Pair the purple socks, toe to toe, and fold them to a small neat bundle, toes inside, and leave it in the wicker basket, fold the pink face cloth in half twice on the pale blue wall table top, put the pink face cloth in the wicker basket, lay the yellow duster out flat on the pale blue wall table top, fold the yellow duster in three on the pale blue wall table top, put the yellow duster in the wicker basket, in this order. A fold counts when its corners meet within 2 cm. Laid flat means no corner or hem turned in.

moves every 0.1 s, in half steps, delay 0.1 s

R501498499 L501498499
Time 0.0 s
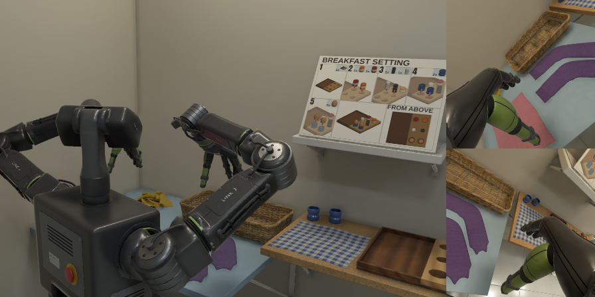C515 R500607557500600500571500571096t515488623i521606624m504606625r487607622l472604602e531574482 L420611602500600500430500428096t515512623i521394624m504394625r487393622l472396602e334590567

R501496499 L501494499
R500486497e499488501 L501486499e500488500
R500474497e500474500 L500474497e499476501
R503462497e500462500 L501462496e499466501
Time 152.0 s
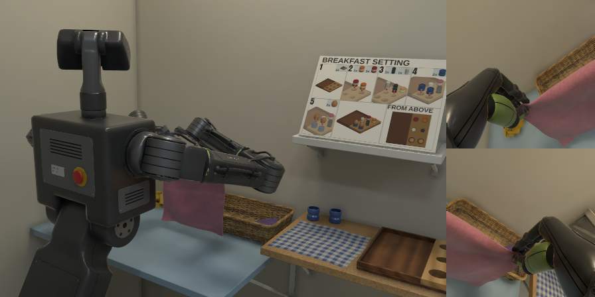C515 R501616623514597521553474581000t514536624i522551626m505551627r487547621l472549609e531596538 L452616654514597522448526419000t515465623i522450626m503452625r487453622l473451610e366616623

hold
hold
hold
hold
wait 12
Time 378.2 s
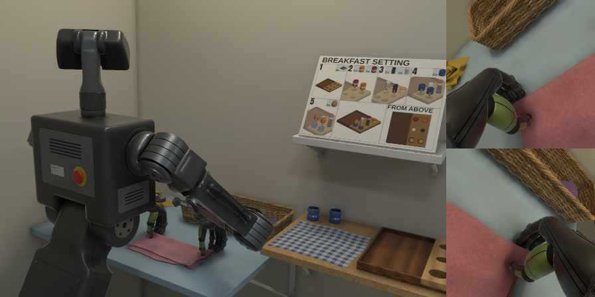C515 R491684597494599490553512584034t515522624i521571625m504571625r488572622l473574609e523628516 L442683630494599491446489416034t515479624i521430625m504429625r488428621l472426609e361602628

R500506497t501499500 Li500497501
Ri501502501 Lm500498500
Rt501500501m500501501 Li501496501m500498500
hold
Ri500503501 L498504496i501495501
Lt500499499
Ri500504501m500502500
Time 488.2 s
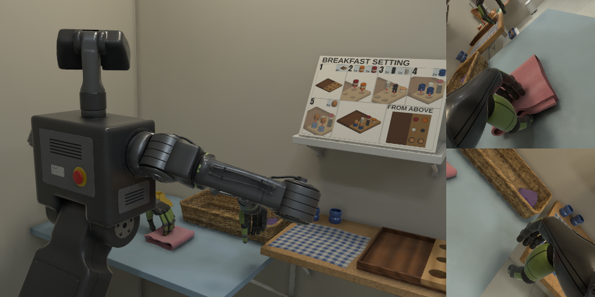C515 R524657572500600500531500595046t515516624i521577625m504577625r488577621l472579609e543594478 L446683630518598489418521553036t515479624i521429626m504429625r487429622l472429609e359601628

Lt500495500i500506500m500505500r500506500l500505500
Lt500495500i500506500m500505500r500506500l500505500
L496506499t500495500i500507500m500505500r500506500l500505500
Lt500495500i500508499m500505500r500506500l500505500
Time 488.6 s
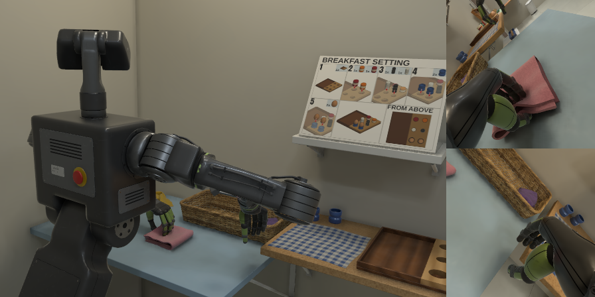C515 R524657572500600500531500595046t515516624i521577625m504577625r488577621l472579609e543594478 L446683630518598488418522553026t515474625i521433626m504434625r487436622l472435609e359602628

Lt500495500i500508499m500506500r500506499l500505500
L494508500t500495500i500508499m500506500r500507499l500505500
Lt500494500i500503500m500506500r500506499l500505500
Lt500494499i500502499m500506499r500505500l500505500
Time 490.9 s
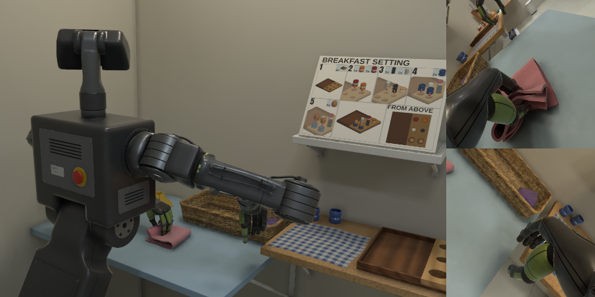C515 R524657572500600500531500595046t515516624i521577625m504577625r488577621l472579609e543594478 L446683630518598489418522553005t515460624i521440626m504441625r487448620l472446609e357608625

Le496534480
L497490500500498500500e492524485
L500466503500492500500e486500495
L506440505500484500500
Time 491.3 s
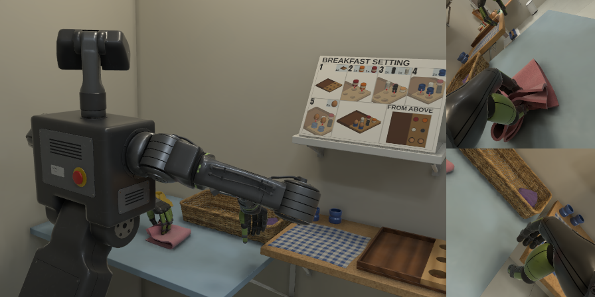C515 R524658572500600500531500595046t515516624i521577625m504577625r488577621l472579609e543594478 L446680631519598489416522550005t515460624i521440626m504441626r488449620l472446609e354613621

L510420507499480499500
L516414509499476499500
L520416513500472497500i499520492
L526426519500468497500
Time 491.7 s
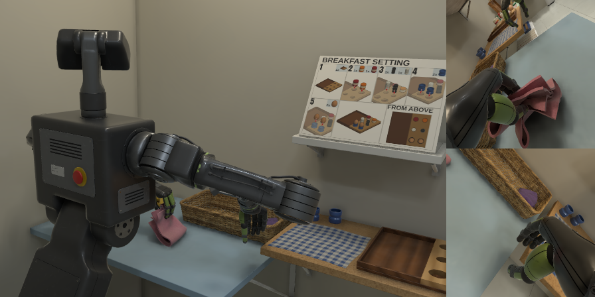C515 R524657572500600500531500595046t515516624i521577625m504577625r488577621l472579609e543594478 L450662633521597493409523534005t514460623i520441626m504440626r488449620l472446609e349606623

L534438523500464497500
L538448527500464497500
L540456528500464497500
L540460528500464497500
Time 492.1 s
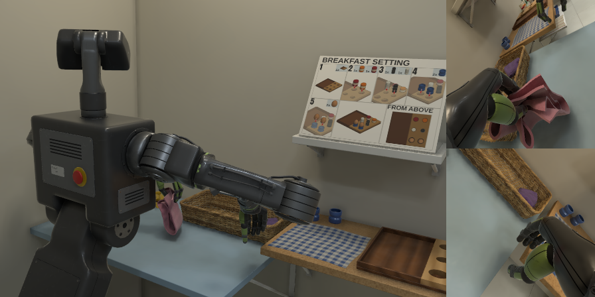C515 R524657572500600500531500595046t515516624i521577625m504577625r488577621l472579609e543594478 L457652639524597498404524512005t512460623i519441626m504440626r488449620l472446609e349602625

L540460528500464497500
L541462526500464497500
L541464529500464497500
L542464531500464497500i501520492
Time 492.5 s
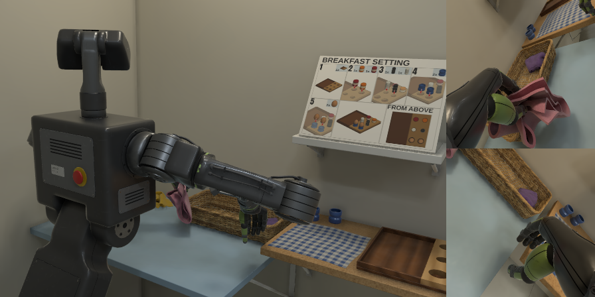C515 R524657572500600500531500595046t515516624i521577625m504577625r488577621l472579609e543594478 L467644646525597505404526485005t511460623i519441626m504440626r488448620l472446609e355599628

L544468535501462499500
L549474542503462497500e557508509
L553482549504464496500m501513495l500501500
L558494558505466494500t507467483
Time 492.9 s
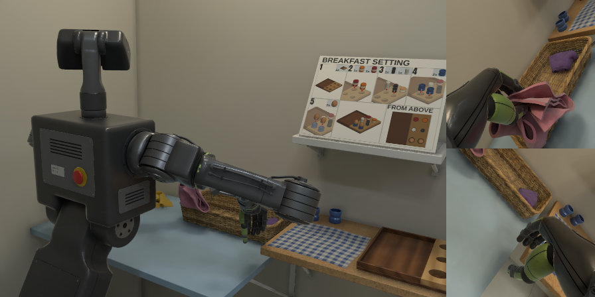C515 R524657572500600500531500595046t515516624i521577625m504577625r488577621l472579609e543594478 L479637656525596514414529457004t513460623i525443625m504440626r488449620l472446609e369602630

L564506566507468493500
L566514571508468491500t507467483
L567516572508468491500
R499498499 L567516572508468491500e604508478
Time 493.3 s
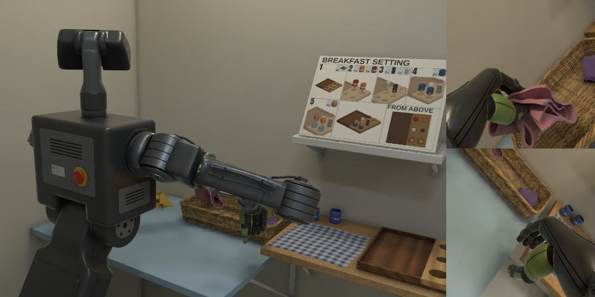C515 R524657572500600500531500595046t515516624i521577625m504577625r488577621l472579609e543594478 L493639670526594523427535441003t512460623i525444625m504440627r488449620l472447609e383605628

L564516572511468491500e608492477
L557512563510474492500
L545508549507480493500
L524504530504486496500
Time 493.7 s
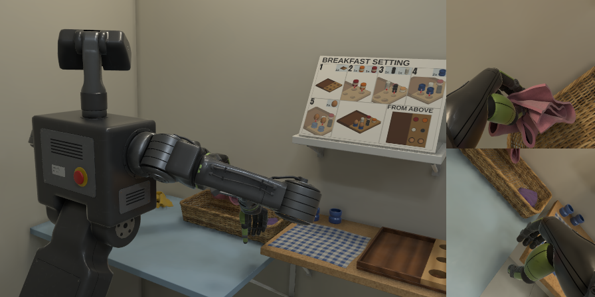C515 R525658572500600500531500595046t515516624i521577625m504577625r488577621l472579609e543594478 L508642685526590534444543429003t511460623i525444625m504440627r487448620l472447609e411604621

hold
hold
hold
hold
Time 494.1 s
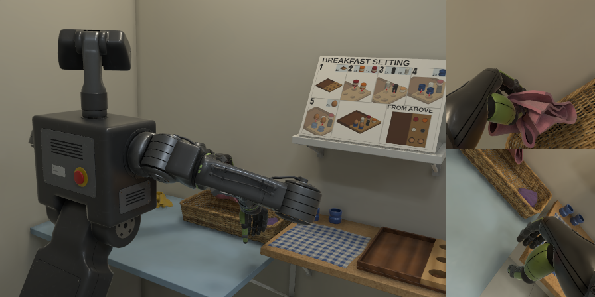C515 R524657572500600500531500595046t515516624i521577625m504577625r488577621l472579609e543594478 L509643687525590536447543428003t511460623i525444625m504440627r487448620l472447609e413603620

hold
hold
hold
hold
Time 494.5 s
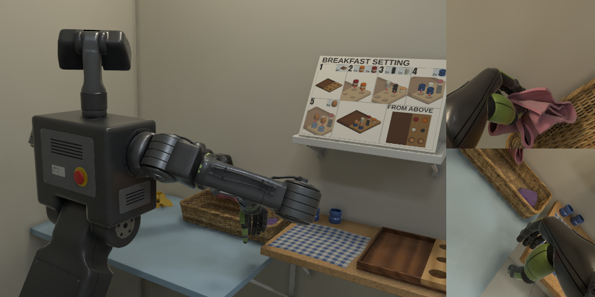C515 R525658572500600500531500595046t515516624i521577625m504577625r488577621l472579609e543594478 L509643687525590536446543428003t511460623i525444625m504440627r487448620l472447609e413603620

hold
hold
hold
hold
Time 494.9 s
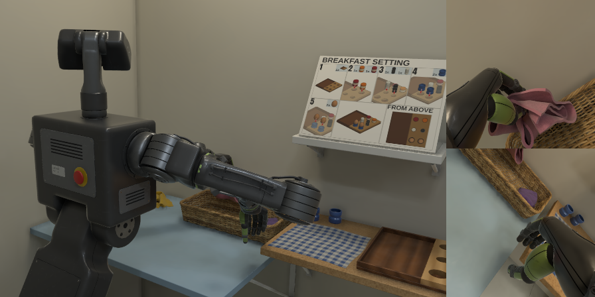C515 R524658572500600500531500595046t515516624i521577625m504577625r488577621l472579609e543594478 L509643687525590536446543428003t511460623i525444625m504440627r487448620l472447609e413603620

hold
hold
hold
L497520500
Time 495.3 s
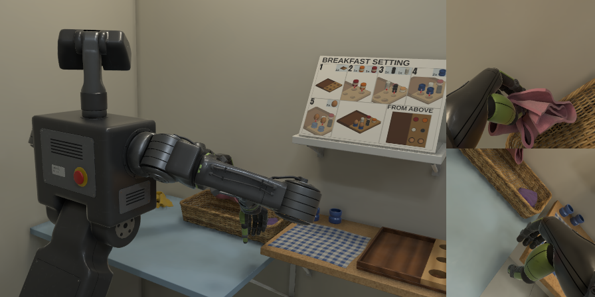C515 R524658572500600500531500595046t515516624i521577625m504577625r488577621l472579609e543594478 L509643687525590536446543428003t511460623i525444625m504440627r487448620l472447609e413603620

L496544499
L494562495500498500500
L494566492497498500500
L488562484492500503500
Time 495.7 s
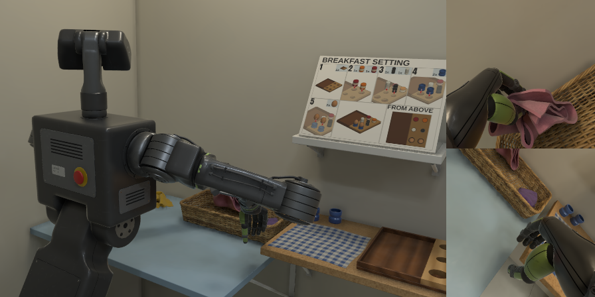C515 R524658572500600500531500595046t515516624i521577625m504577625r488577621l472579609e543594478 L509654686525590535447543427003t511460623i525444625m504440627r487448620l472447609e416606617

L482552473489500506500
L476546467486498509500
L474542466485500511500
L476542464485500511500
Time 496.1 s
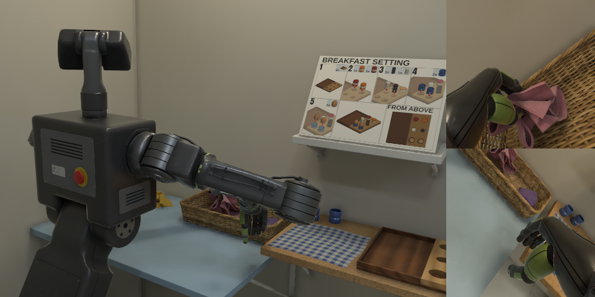C515 R524658572500600500531500595046t515516624i521577625m504577625r488577621l472579609e543594478 L505666681519594527445533423003t511460623i525445625m504440627r487448620l472447609e415611615

L477540463486500509500e486512501
L477538463488500508500e485510502
L476532467489500509500
L479526470490500508500
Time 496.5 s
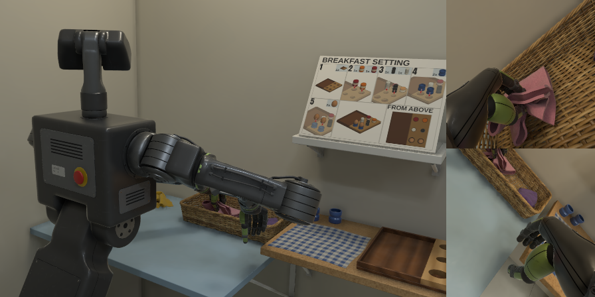C515 R524657572500600500531500595046t515516624i521577625m504577625r488577621l472579609e543594478 L500675672513598518443522421003t511460623i525445625m504440627r487448620l472447609e411614615

L482520475492500506500
L488508484
L495500493497500500500
hold
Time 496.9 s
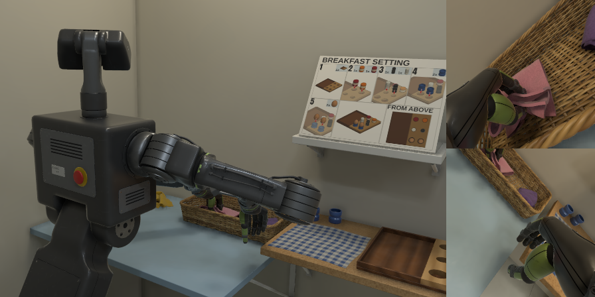C515 R524658572500600500531500595046t515516624i521577625m504577625r488577621l472579609e543594478 L497679668509599513443516420003t511460623i525445625m504440626r487448620l472447609e408617615

hold
Lt508467484
L497498500t507478490i496509495m500507496r500496501l499495500
L497496500t505501498i496494499m500496498r500491501l499490501
Lt504517501i497485500m500489499r500480501l500482500
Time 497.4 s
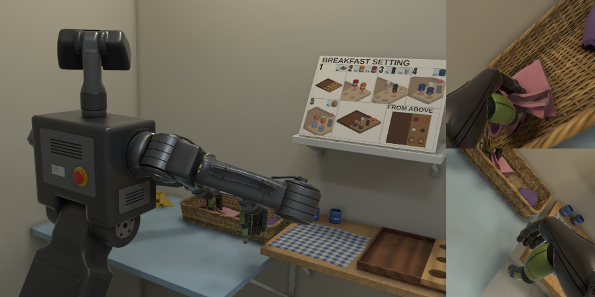C515 R524658572500600500531500595046t515516624i521577625m504577625r488577621l472579609e543594478 L497679668509599513442516420005t511461623i523443625m504439626r487445621l472442610e408617615

L497496500t505519502i498484501m500488500l501484500
L499494501t503519501i499486501m500489500r500485500
Lt501507500i500495500l501495499
L497494500t500501500m500499500r500498500
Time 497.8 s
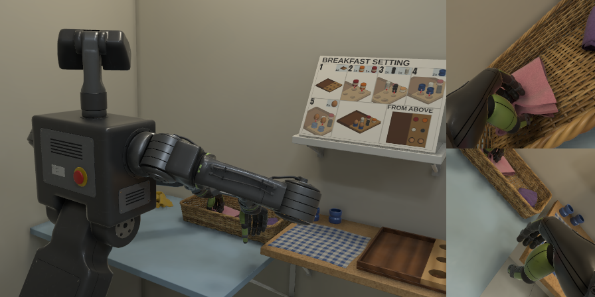C515 R524658572500600500531500595046t515516624i521577625m504577625r488577621l472579609e543594478 L497678669509599513442516420039t516480624i521426625m504426625r487426621l472427610e408616615

L497494500i500502500m500502500r500502500
L497490500t499497500i500499500m500499500r500504500l500503500
L499474499t500492499i500502500m500500499r500505500
L499456499t500490499i500503500m500501500
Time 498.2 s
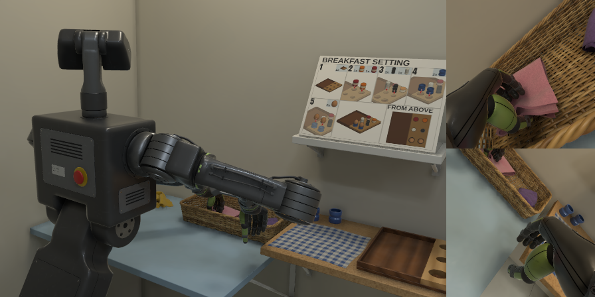C515 R524658572500600500531500595046t515516624i521577625m504577625r488577621l472579609e543594478 L497677669509599513442516420037t515479624i521427625m504426625r487428621l473427609e408616615

L497440497t500501500i500501500r500498500l500497500
L494430497
L487428502
L478432507501500499500t500503500
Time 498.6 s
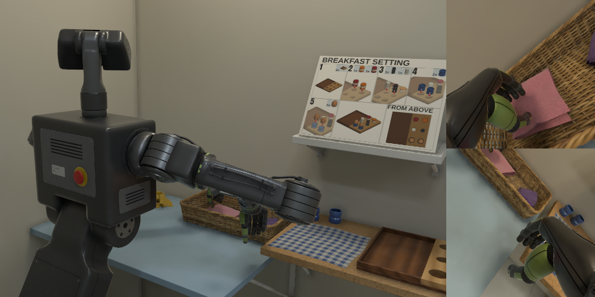C515 R524658572500600500531500595046t515516624i521577625m504577625r488577621l472579609e543594478 L497664669509599513443516420034t515477624i521428625m504427625r487427621l473425609e405613619

L454448521504498498500
L431466537506494497500e440490524
L414486546506492497500e430494520
L407498551507492495500
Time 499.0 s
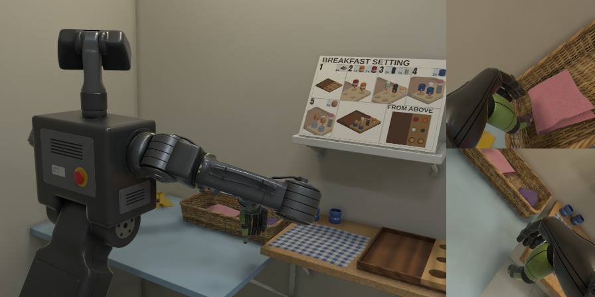C515 R524658572500600500531500595046t515516624i521577625m504577625r488577621l472579609e543594478 L486654675511598517446520419036t515479624i521428625m504428625r487427621l473425609e394611624

L406506552507492495500
L406506552507492495500
L410506551508494494500
L416506548507494495500
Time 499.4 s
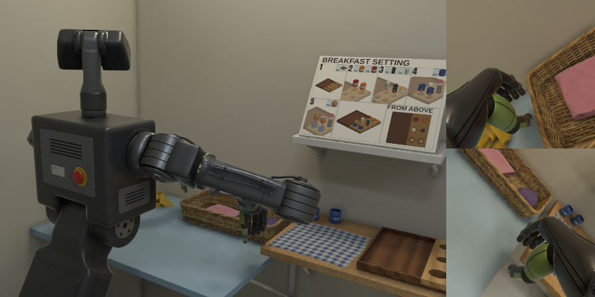C515 R524657572500600500531500595046t515516624i521577625m504577625r488577621l472579609e543594478 L466655688513596523451527417036t515479624i521428625m504428625r487427621l473425609e378611626

L435504536506494497500e459492500
L457500523504496498500e475492501
L479498511
L493500502
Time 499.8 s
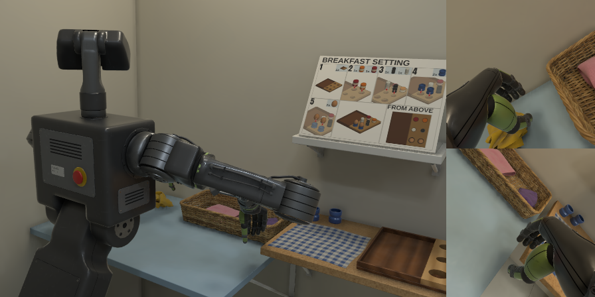C515 R524657572500600500531500595046t515516624i521577625m504577625r488577621l472579609e543594478 L454656696514595527455531416036t515479624i521428625m504428625r487427621l473425609e368611626

hold
hold
L491508510506496497500t500497500i500503500m500503500r500503500l500503500
L481520526510492495500t500494499m500501500
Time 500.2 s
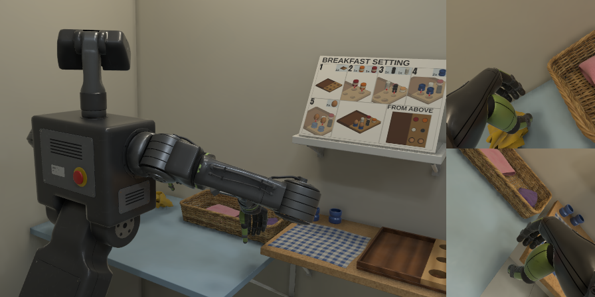C515 R524657572500600500531500595046t515516624i521577625m504577625r488577621l472579609e543594478 L453657697515595529456532416035t515478624i521428625m504428625r487427621l473426609e367611625

L472532542515490492500t500497500m500503500
L466540555521486489500t501492499i500503500
L462546560524484489500t500502500i500499500m500499500
L462546560524486492500t500502500i500499500m500500501
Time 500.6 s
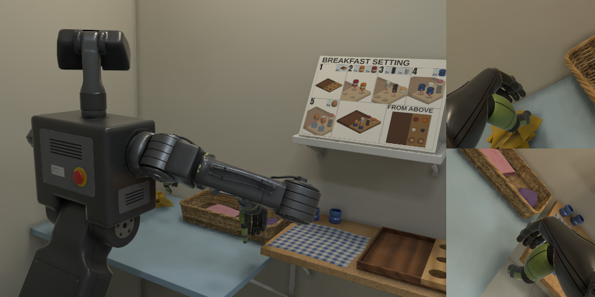C515 R524657572500600500531500595046t515516624i521577625m504577625r488577621l472579609e543594478 L447666709518589543467546418026t516472623i521432625m504430625r487430621l473428609e371619621

L471548544517490494500i500499500
L481548526511492494500t500501501m500501500
L491544510e545518487
L497534500503498500500e534508493
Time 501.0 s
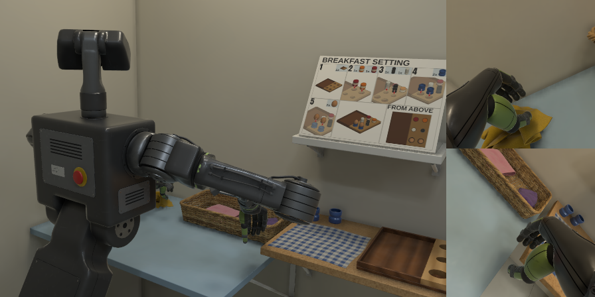C515 R524658572500600500531500595046t515516624i521577625m504577625r488577621l472579609e543594478 L443676716518584551473554420030t515476624i521431625m504430626r487430621l473428609e378624618

L499514499e521504495
hold
L497496497
hold
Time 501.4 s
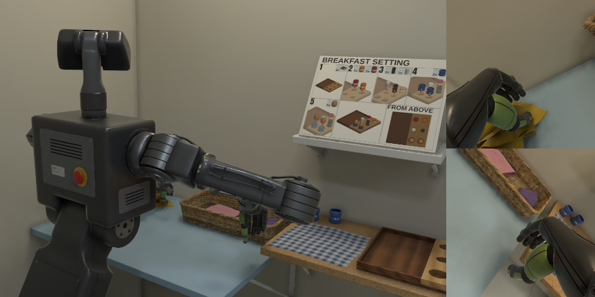C515 R524657572500600500531500595046t515516624i521577625m504577625r488577621l472579609e543594478 L443679716518584552473555421030t515475625i521431625m504431625r487430621l473428609e382625617

hold
L497502497
L497506494
L497506494499502501500
